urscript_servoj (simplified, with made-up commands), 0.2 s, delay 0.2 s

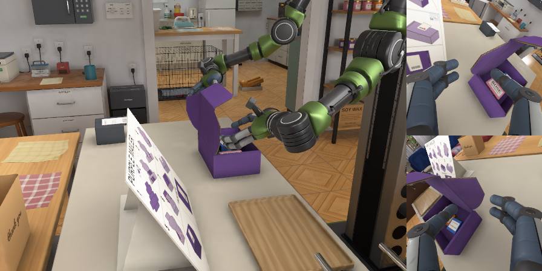R joints 24 19 50 77 -108 7, 597 -202 187, 59 70 -40, 62 -71 -34, 54, tips 0 -37 146, 12 34 147, -12 33 147. L joints 24 17 53 77 -107 8, 593 202 186, 60 -69 -41, -61 -72 33, 53, tips 0 37 146, 12 -34 147, -12 -33 147. Torso joints 772. Base. Camera 876 1119 545, -20 -91 -36, -98 22 -1
right: servoj([0.4172, 0.3308, 0.8792, 1.3480, -1.8774, 0.1294])
right: rq_move(146)
right: set_thumb([0.000, -0.037, 0.146])
right: set_index([0.012, 0.034, 0.147])
right: set_middle([-0.012, 0.033, 0.147])
left: servoj([0.4209, 0.3007, 0.9279, 1.3524, -1.8640, 0.1445])
left: rq_move(148)
left: set_thumb([0.000, 0.037, 0.146])
left: set_index([0.012, -0.034, 0.147])
left: set_middle([-0.012, -0.033, 0.147])
set_torso([0.772])
set_base([0.000, 0.000, 0.0000])

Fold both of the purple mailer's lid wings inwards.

right: servoj([0.4178, 0.3415, 0.8628, 1.3474, -1.8790, 0.1356])
right: rq_move(164)
right: set_thumb([0.000, -0.033, 0.145])
right: set_index([0.012, 0.031, 0.146])
right: set_middle([-0.012, 0.031, 0.146])
left: servoj([0.4211, 0.3162, 0.9018, 1.3540, -1.8673, 0.1485])
left: rq_move(155)
left: set_thumb([0.000, 0.034, 0.146])
left: set_index([0.012, -0.034, 0.146])
left: set_middle([-0.012, -0.033, 0.146])
